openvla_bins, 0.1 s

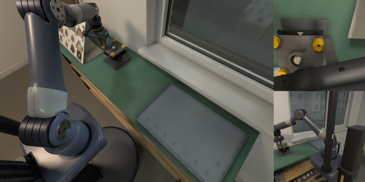R -223 -303 856, 8 51 85, -89 -35 29, 23. Base. Camera 691, -7 -51 -86

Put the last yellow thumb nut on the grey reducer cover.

128 129 129 128 128 128 0 128 128 128
